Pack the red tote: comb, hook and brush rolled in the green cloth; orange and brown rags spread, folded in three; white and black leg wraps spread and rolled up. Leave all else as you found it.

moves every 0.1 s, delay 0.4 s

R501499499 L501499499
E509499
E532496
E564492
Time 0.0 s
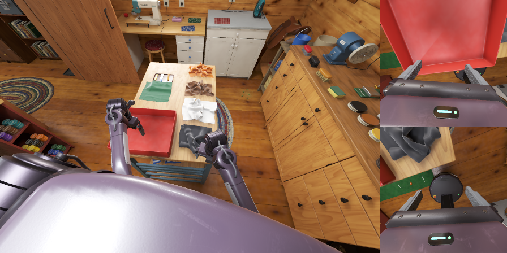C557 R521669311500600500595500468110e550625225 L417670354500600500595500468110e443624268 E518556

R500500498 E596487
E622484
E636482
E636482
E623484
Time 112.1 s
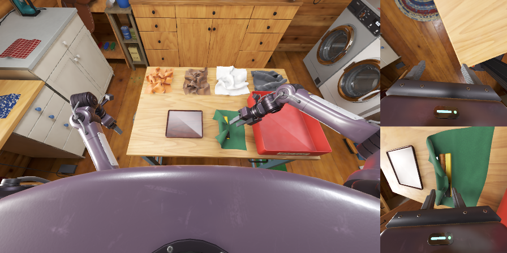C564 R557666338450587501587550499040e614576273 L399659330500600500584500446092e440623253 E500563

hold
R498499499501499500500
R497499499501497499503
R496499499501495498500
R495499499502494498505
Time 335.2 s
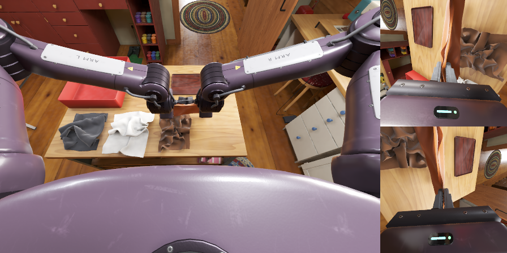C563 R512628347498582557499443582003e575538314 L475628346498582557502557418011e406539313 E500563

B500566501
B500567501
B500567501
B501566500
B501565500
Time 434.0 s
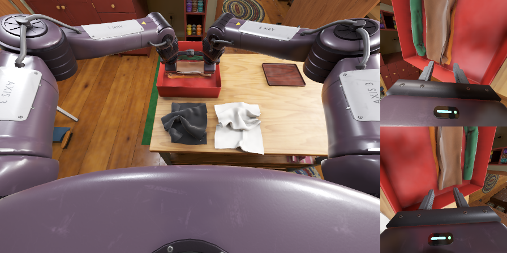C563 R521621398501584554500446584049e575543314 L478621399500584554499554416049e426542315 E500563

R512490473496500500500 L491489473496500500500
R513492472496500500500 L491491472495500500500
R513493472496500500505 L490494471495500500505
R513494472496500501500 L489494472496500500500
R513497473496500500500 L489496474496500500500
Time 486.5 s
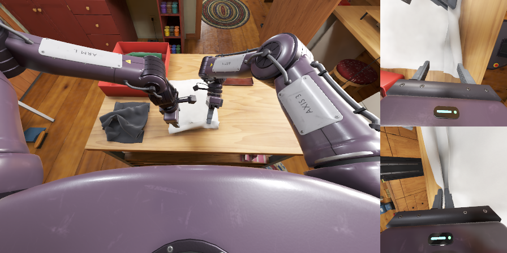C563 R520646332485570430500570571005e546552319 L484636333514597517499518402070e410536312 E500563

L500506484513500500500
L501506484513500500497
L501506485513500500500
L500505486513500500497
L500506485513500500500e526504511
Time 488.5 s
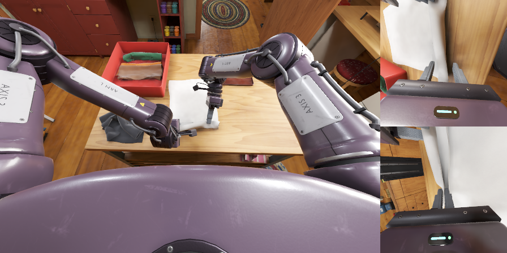C563 R520646332485570430500570571005e546552319 L484647323515584552499553415043e418544316 E500563

L500504502498500500500
L499503503498500500497
L499504503
L500504502499500500497
hold
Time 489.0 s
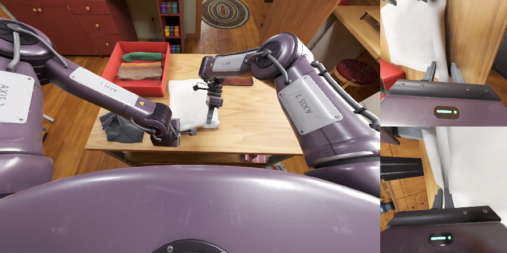C563 R520646332485570430500570571005e546552319 L484648324515585551499551414037e417544316 E500563

L500503502500500500497
hold
L500502501500500500497
hold
L500502501500500500497
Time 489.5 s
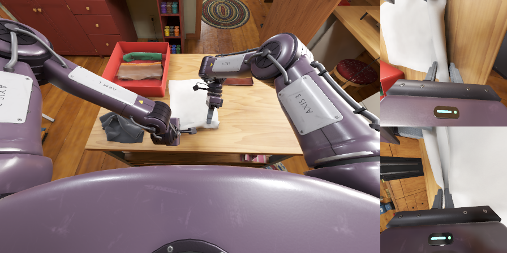C563 R520646332485570430500570571005e546552319 L484648324515586550499550414028e416544316 E500563

hold
L500502501499500500497
hold
L500502502500500500497
hold
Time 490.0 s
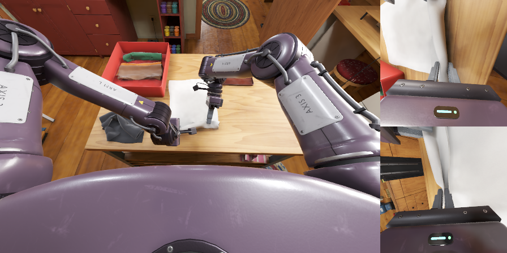C563 R520646332485570430500570571005e546552319 L484648324515585550499550414022e416544316 E500563

L500502501500500500497
R501504500502501499500
R501503495509500499500 L500501500498500500497
R501501494515499500500 L500500499497500500500
R500499495517500501500 L500500499497500500497
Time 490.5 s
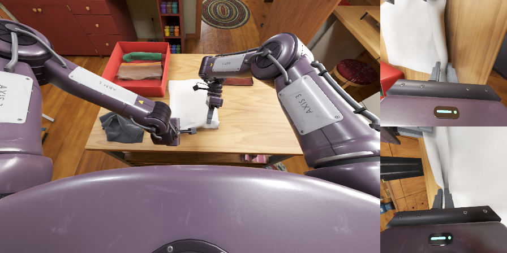C563 R520646332485570430500570571005e546552319 L484648324515586549499550413014e416544316 E500563

R500500495517500501500 L500501499497500500500
R499501495517500500500 L499501499497500500497
R499502494517500500500 L499501499497500500500
R499501494517500500500 L499501498497500500500e504495502
R500500494517500500500 L500501498497500501500
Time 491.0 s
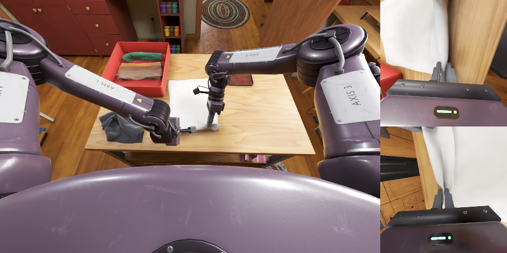C563 R520646327486586450500550587005e572547317 L484648323515588546499546411013e415544315 E500563

R500500493516500500500 L500500499497500501500
R500501491515500500500 L500500497497500500500
R500503489514500500500 L499501493495500500500
R499504486513500500500 L499502490494500500500
R500504485512500500500 L499501489494500500500
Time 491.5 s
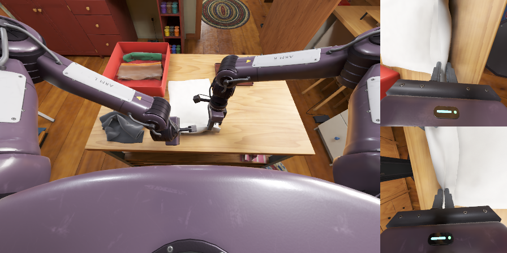C563 R520645323486597481501520598005e588544311 L484647322514590541499542409013e415542315 E500563

R500504485512500500500 L500501488494500500500
R500504484512500500500 L500501489494500500500
R500503484513500500500 L500502489494500500500
R500503485513500500500 L499501488494500500500
R500501490 L499500492492500500500
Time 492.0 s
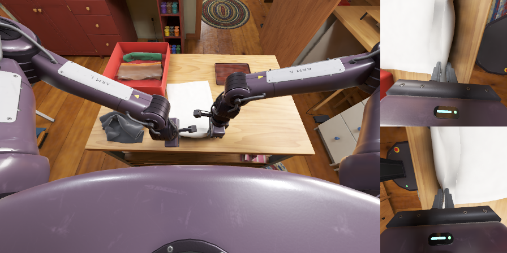C563 R520646315486599506501494600005e594544307 L484647316514594532499533405013e414542315 E500563

R499498499496500500500 L500497500489500500500
R500495507487500500500 L500495506486500500500e494490496
R500494509484500500500 L500494507484500500500e494490496
R500493508485499500500e498489500 L500494506484500500500e497493497
R500493507485499500500 L500493506485500500500
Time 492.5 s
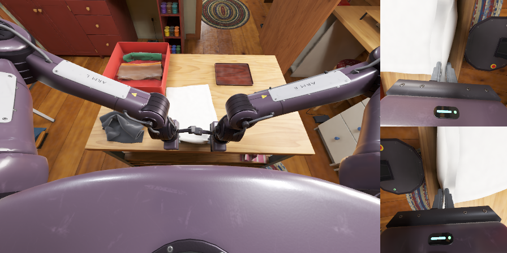C563 R520646309486597519501481598005e595546307 L484646311514597518499518402013e411541314 E500563

R500494508484500500500 L500494507485500500500
R500497510484500500500 L500496509485500500500
R499498512485500499500 L500498510485500500500
R499499512486500499500 L500499510486500500500
R500498511486500500500 L500499510486500500500
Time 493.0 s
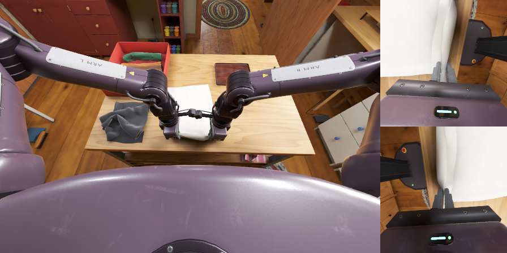C563 R520641313486598490501510599005e594542307 L484641314514598489499489401013e410539313 E500563

R500498511485500500500 L500498510485500500500
R500499512486500500500 L500499510486500500500
R500502512487500500500 L500502510488500500500
R500505511488500500500 L500505510489500500500
R499505512489500500500 L500505510489500500500
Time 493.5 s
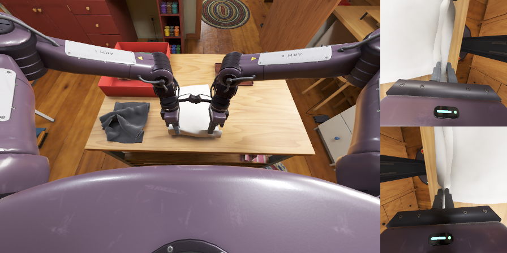C563 R520639319486591460501540592005e586543312 L484639319514591460499460408013e417541316 E500563

R500505512489500500500 L499505511488500500500
R500505512488500500500e472499507 L499505511488500500500
R500507512489500499500e468498506 L500507511490500500500
R500509512491500499500e470500504 L500510510492500500500
R500511511493500500500 L500512510492500501500
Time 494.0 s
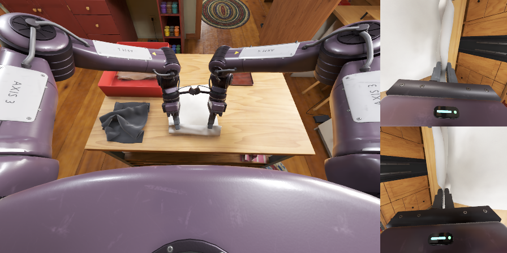C563 R520640324485581443500557582005e572546317 L484640324514581443499442418013e429544319 E500563

R500512512493500500500 L500513510493500501500
R500511510494500500500 L501510510495500500500
R499507507
R500504504 L499504503499500500500
hold
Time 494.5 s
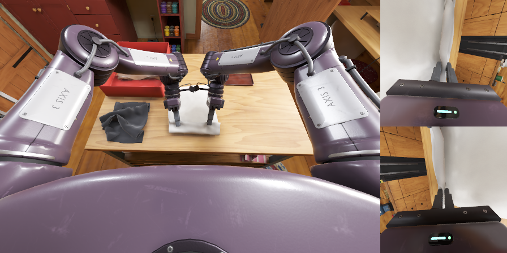C563 R520644329485571431500570571005e550550319 L484644328513571431500430429013e448551319 E500563

hold
R500501502500500500510 L501501503
R500501502500500500523 L500500503500500500515
R500500502 L500500502
R500500501 L500501502
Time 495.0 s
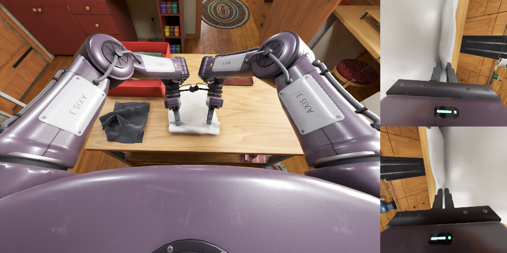C563 R520645330485569429500571570005e546552319 L484645329513569429500428430013e452552319 E500563

L500501502499500500500
hold
hold
R500502505 L500503504500500500500
R500501510503501500500 L500501510504500500500
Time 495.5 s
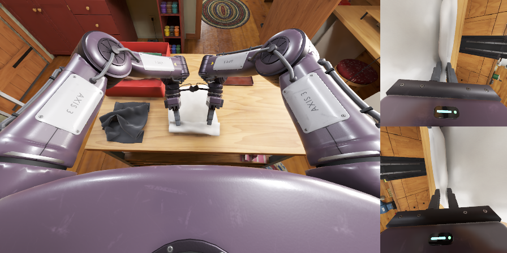C563 R520644330485570430500571570028e548551319 L484644328513569429499428430023e451551319 E500563

R500500515507501500500 L500500517507500500500
R500498518508500500503 L500499520508500500500
R500497518509500500504 L500498519509500500504
R499495515510500500500 L500495516510500500500
R500493512510500500506 L500493514511499500506
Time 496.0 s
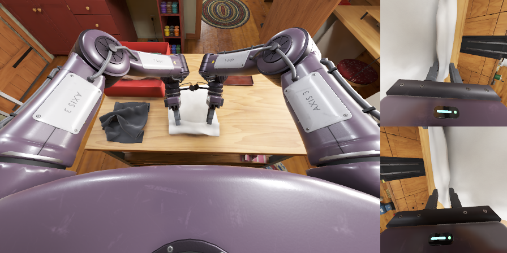C563 R520644332485573434501567574028e551550319 L484643331513573433499432426028e449550319 E500563

R500491510511500500500 L500491513511499500500
R500491509511500499504 L500491512511500500510e469479497
R500493503512500500500 L500494504511500500500
R500496496512500500504 L500496496512500500504
R499496493513500500500 L500496493513500500500
